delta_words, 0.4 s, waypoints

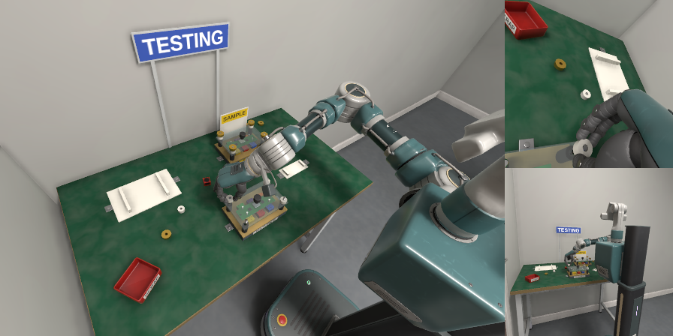R -1 584 391, -1 100 1, -100 -1 0, 13, tips 15 30 124, 24 58 125, 6 59 125, -10 43 56, -22 42 51. Base. Camera 1460, 9 75 66, 99 -12 0

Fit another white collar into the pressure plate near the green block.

R down 9 close 13t502518494i499493498m500490495r500500500l500500500 B500500500
